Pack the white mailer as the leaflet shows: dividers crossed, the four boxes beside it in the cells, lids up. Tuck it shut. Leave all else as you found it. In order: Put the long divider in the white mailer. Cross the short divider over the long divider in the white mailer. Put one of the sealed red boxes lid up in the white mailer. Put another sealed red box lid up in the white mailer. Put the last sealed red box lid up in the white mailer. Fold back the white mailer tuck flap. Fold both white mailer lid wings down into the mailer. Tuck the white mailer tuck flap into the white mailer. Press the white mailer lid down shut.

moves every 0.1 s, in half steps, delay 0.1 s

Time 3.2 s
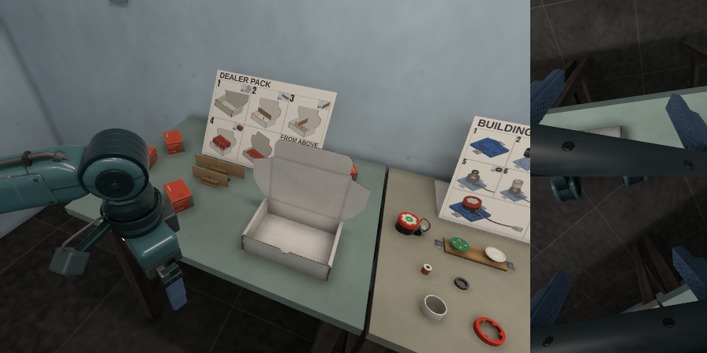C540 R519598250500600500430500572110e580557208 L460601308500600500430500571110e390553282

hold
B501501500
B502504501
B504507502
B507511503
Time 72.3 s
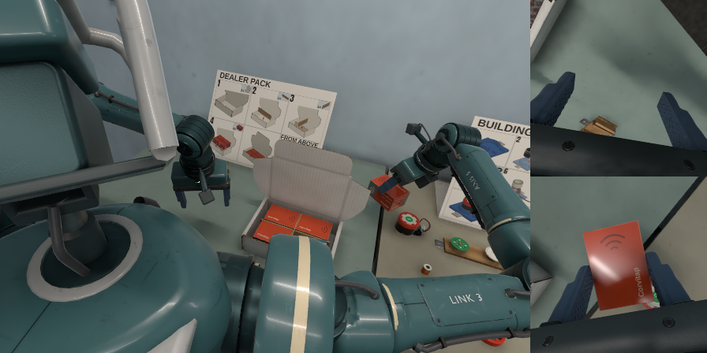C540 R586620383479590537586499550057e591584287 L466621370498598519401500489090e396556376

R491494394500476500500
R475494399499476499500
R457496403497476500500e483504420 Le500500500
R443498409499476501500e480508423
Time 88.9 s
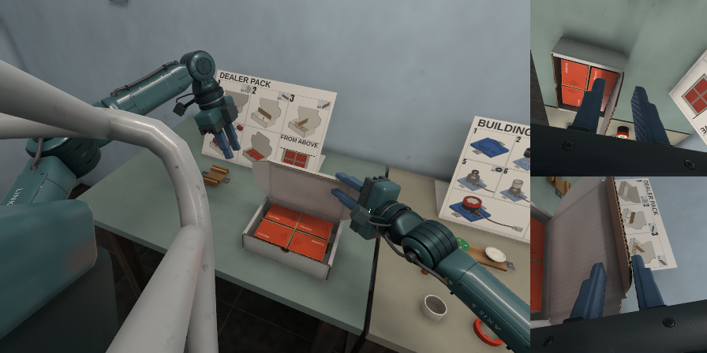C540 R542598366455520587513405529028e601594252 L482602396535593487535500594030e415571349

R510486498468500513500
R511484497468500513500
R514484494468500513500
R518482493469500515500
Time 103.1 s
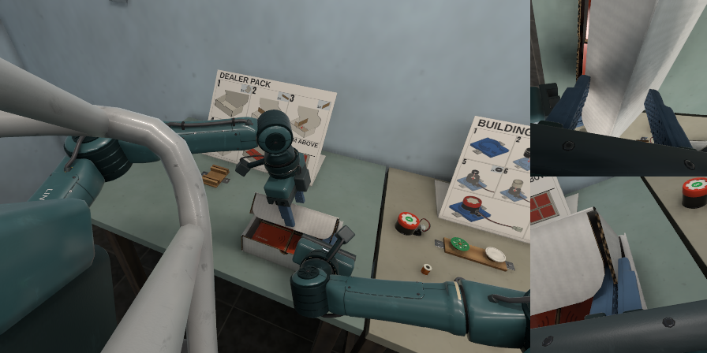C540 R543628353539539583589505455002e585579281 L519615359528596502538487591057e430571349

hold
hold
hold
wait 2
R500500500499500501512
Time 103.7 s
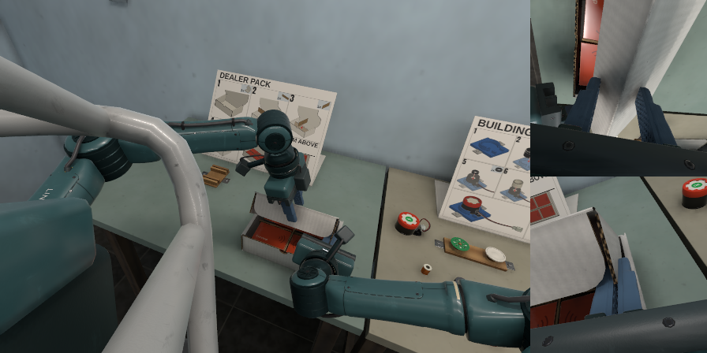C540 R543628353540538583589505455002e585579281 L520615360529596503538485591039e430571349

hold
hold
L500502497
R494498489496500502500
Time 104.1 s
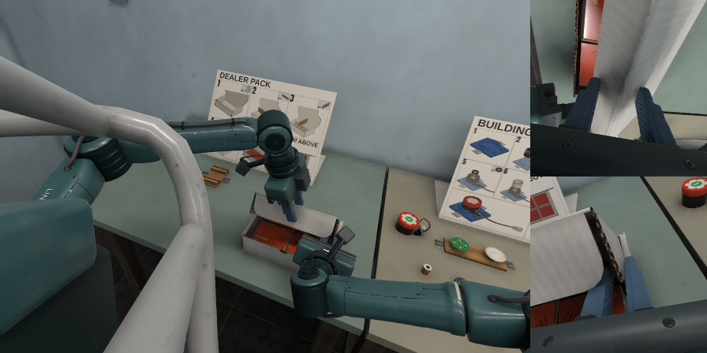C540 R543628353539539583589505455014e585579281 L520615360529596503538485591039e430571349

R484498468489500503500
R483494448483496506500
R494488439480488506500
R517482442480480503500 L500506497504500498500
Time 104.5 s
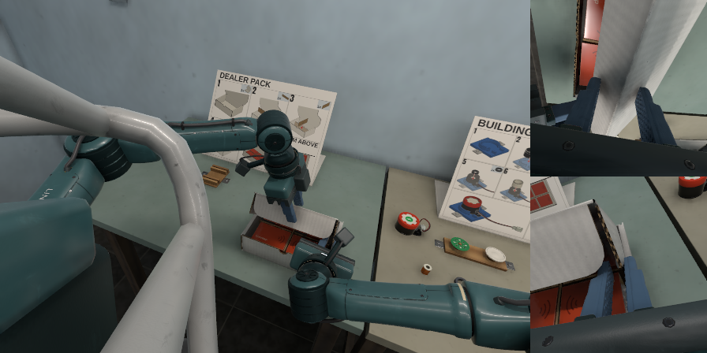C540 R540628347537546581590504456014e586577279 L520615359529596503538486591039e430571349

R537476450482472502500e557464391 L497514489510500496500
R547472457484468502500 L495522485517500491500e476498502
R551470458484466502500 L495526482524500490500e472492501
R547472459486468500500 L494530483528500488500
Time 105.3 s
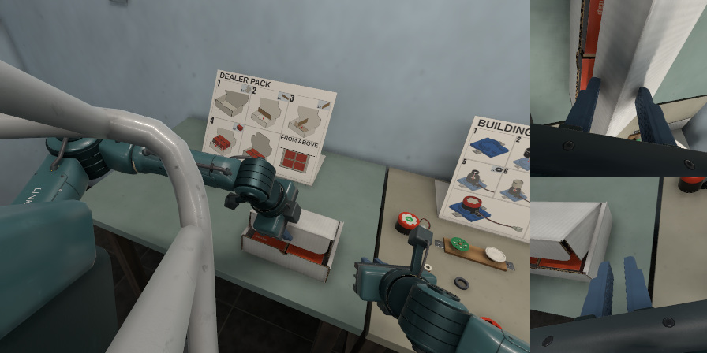C540 R555618328505564576600500493014e603571233 L518624354540586531533455583039e422571349

L498520493515500493500
L500510497508500497500
hold
hold
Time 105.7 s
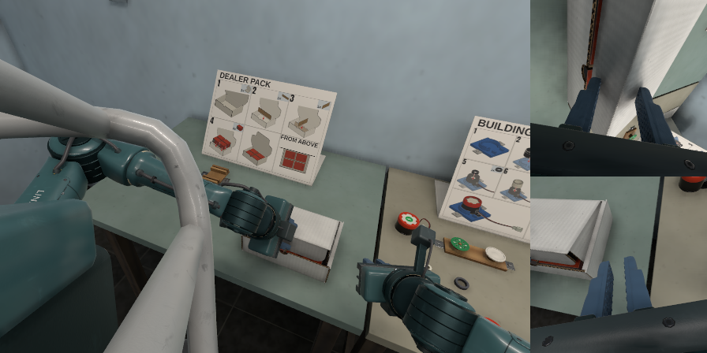C540 R555617328505565576600500494014e603571232 L517628353545579542531442575039e421573350

L500502500
hold
hold
R501502501
hold
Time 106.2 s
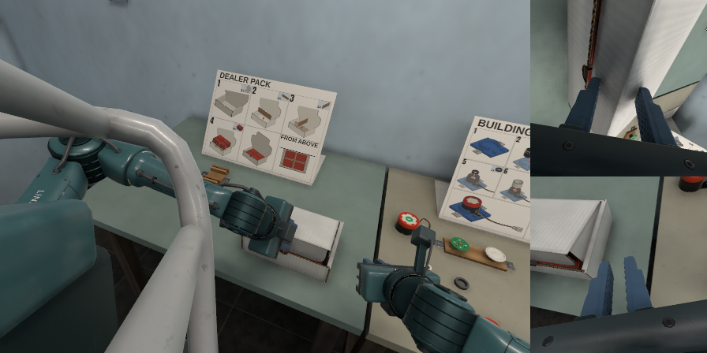C540 R555618328505565576600500494014e603571232 L517628353545579542531442575039e421573350

hold
hold
L500502500492500503508
L499502499479500508500
L499498499472500512500
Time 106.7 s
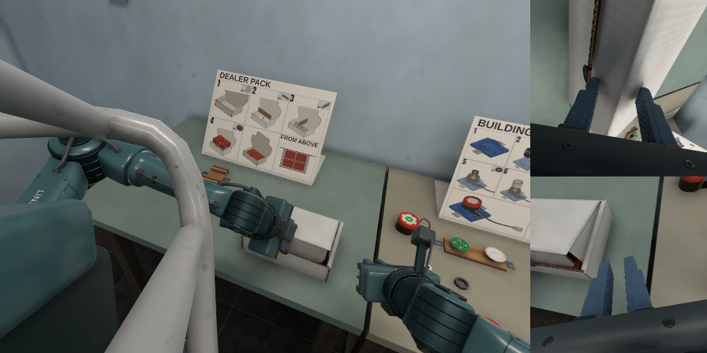C540 R555618328505565576600500494014e603571232 L517628352544580540532444577045e421573350

L499496499471500513500
L500498497472500512500
L498502496478500509500e508500500
L498508496483500506500
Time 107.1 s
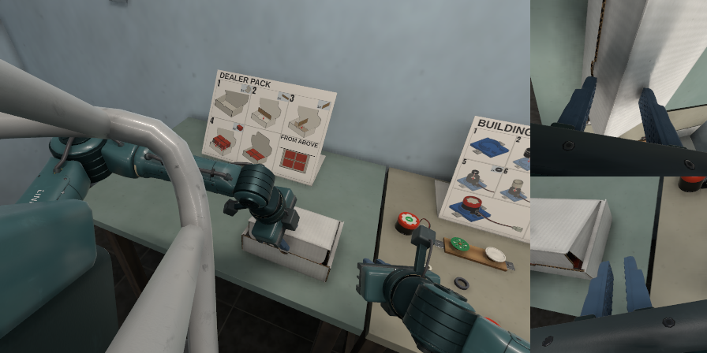C540 R555618328505565576600500494014e603571232 L517627352536591520536467587047e423572350

L497514494487500505500
L498514496490500504500
L498516496490500504500
L498514496489500506500
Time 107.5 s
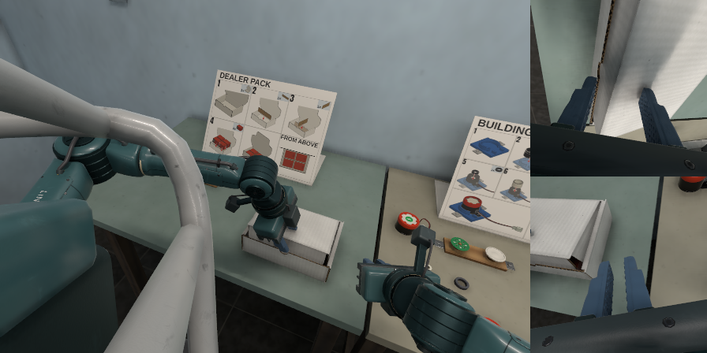C540 R555618328505565576600500494014e603571232 L516629351533594512537475590047e424574350

L500514497489500506500
L500514497490500504500
L500514497490500504500
L500514497492500503500
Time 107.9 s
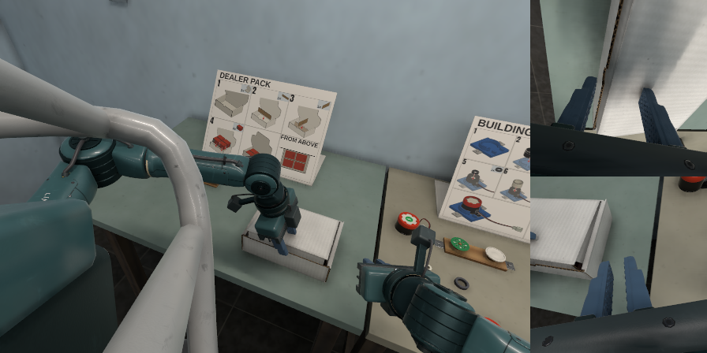C540 R555618328505565576600500494014e603571232 L516632350530595505538484591047e425576350

L499514499492500503500
L500514500492500503500
L500514500494500503500
L500514500496500502500
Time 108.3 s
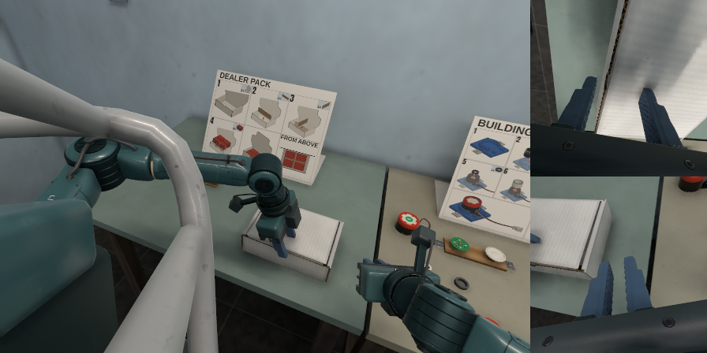C540 R555618328505565576600500494014e603571232 L516634350527596498538491592047e426578350

L500514500
R500500500 L500512500
hold
hold
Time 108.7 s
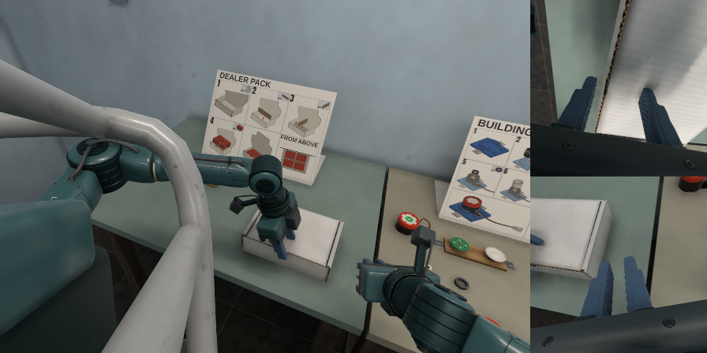C540 R555618328505565576600500494014e603571232 L516636350527596497538492592047e426579350

L500500500
hold
hold
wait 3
L499480501500500500513
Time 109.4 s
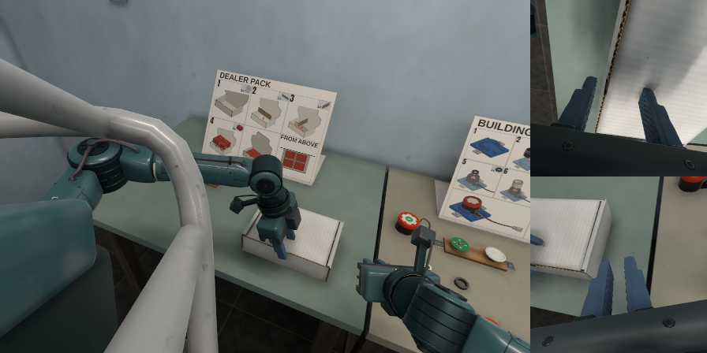C540 R555618328505565576600500494014e603571232 L516635350527596497538493592047e427579350

L494456500
L479438496
L459434494
L435436493500498500500
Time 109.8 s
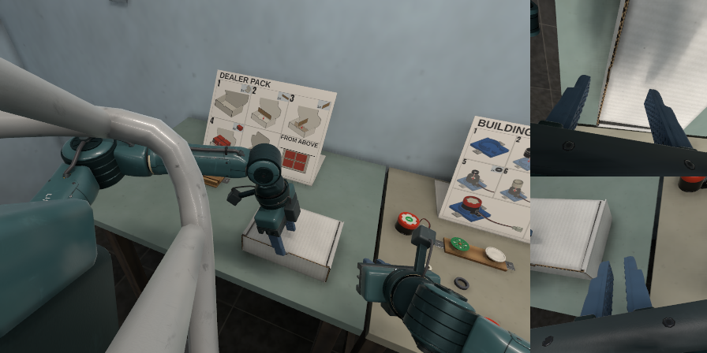C540 R555618328505565576600500494014e603571232 L513625350527596497538492592060e422574350

L419444489e422472492
L415448488499500501500e421476488
L418450488e422478483
L438462490
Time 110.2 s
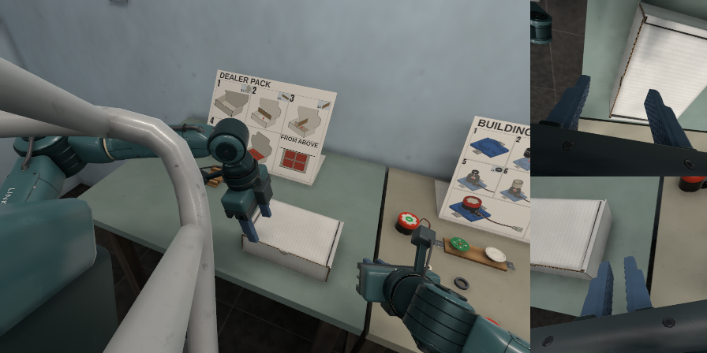C540 R555618328505565576600500494014e603571232 L495613347527596497538492592060e404569347

L455474492
L476488496
hold
hold
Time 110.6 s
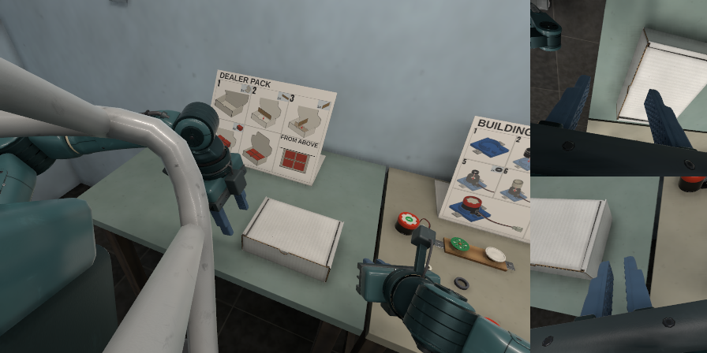C540 R555618328505565576600500494014e603571232 L487608346527596497538493592060e399568345

hold
hold
hold
hold
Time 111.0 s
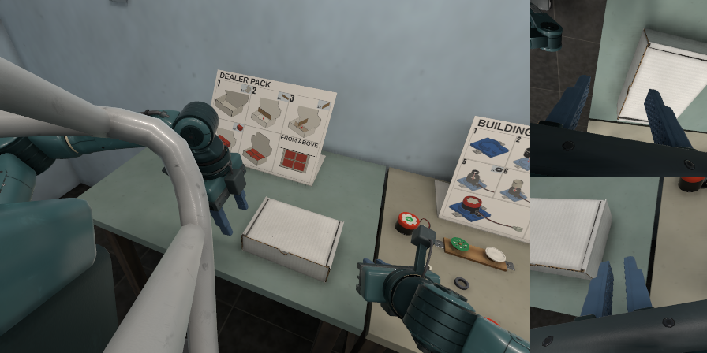C540 R555618328505565576600500494014e603571232 L487608346526596497538493592060e399568346

hold
hold
hold
hold
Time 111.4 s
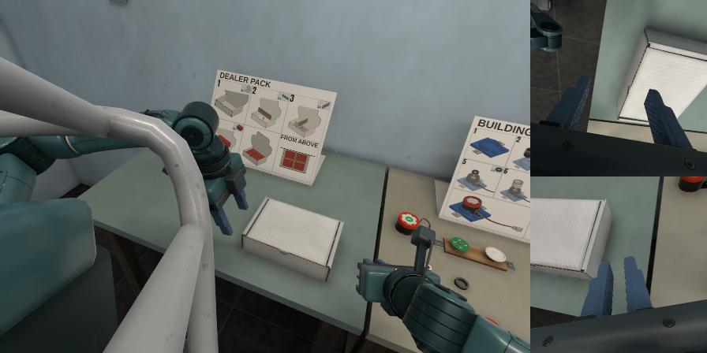C540 R555618328505565576600500494014e603571232 L487608346526596497538493592060e399568346

done
